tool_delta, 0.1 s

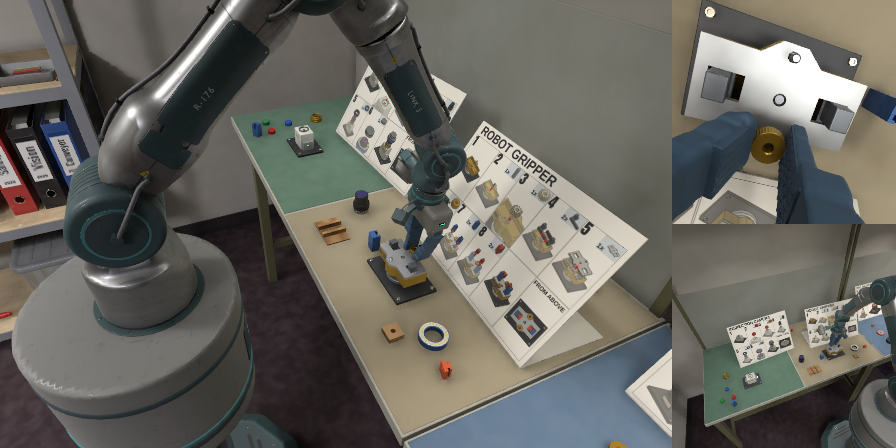R 163 632 701, -6 99 13, -40 -14 91, 20. Base. Camera 706, 0 63 77, 100 0 0

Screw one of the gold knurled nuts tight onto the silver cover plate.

R495499500500492559495
